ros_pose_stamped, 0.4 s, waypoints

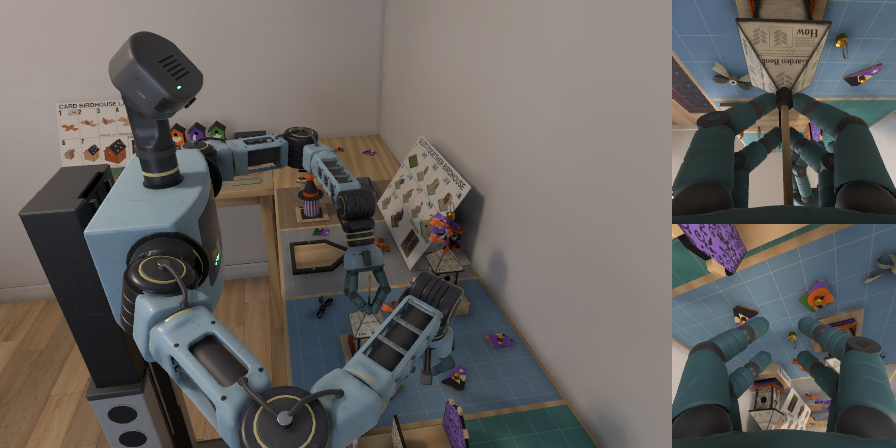R 492 -192 991, 11 30 -95, -94 33 0, 24, tips 19 -21 131, 19 20 131, -19 21 131, -19 -21 131. L 423 -45 1005, 4 -51 -86, 100 2 4, 10, tips 19 13 131, 19 -13 131, -19 -6 130, -19 6 130. Base. Camera 248 -726 1636, 13 85 -52, 99 -16 -1
right_pose: {position: {x: 0.4921, y: -0.1923, z: 0.9912}, orientation: {x: -0.570, y: 0.806, z: 0.091, w: 0.131}}
right_gripper: {position: 0.0245}
right_thumb: {thumb_x: 0.0186, thumb_y: -0.0205, thumb_z: 0.1311}
right_index: {index_x: 0.0186, index_y: 0.0201, index_z: 0.1313}
right_middle: {middle_x: -0.0186, middle_y: 0.0207, middle_z: 0.1312}
right_ring: {ring_x: -0.0186, ring_y: -0.0206, ring_z: 0.1312}
left_pose: {position: {x: 0.4235, y: -0.0451, z: 1.0045}, orientation: {x: 0.678, y: 0.686, z: -0.173, w: 0.203}}
left_gripper: {position: 0.0096}
left_thumb: {thumb_x: 0.0186, thumb_y: 0.0131, thumb_z: 0.1312}
left_index: {index_x: 0.0186, index_y: -0.0126, index_z: 0.1309}
left_middle: {middle_x: -0.0186, middle_y: -0.0057, middle_z: 0.1302}
left_ring: {ring_x: -0.0186, ring_y: 0.0057, ring_z: 0.1302}
base: {forward: 0.0000, left: 0.0000, turn_left: 0.000}

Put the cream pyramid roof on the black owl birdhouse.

right_pose: {position: {x: 0.4918, y: -0.1923, z: 0.9912}, orientation: {x: -0.570, y: 0.806, z: 0.091, w: 0.131}}
right_gripper: {position: 0.0248}
right_thumb: {thumb_x: 0.0186, thumb_y: -0.0203, thumb_z: 0.1315}
right_index: {index_x: 0.0186, index_y: 0.0205, index_z: 0.1313}
right_middle: {middle_x: -0.0186, middle_y: 0.0203, middle_z: 0.1314}
right_ring: {ring_x: -0.0186, ring_y: -0.0202, ring_z: 0.1315}
left_pose: {position: {x: 0.4241, y: -0.0447, z: 1.0042}, orientation: {x: 0.677, y: 0.684, z: -0.178, w: 0.203}}
left_gripper: {position: 0.0119}
left_thumb: {thumb_x: 0.0186, thumb_y: 0.0153, thumb_z: 0.1314}
left_index: {index_x: 0.0186, index_y: -0.0149, index_z: 0.1310}
left_middle: {middle_x: -0.0186, middle_y: -0.0079, middle_z: 0.1302}
left_ring: {ring_x: -0.0186, ring_y: 0.0079, ring_z: 0.1303}
base: {forward: 0.0001, left: 0.0000, turn_left: 0.000}
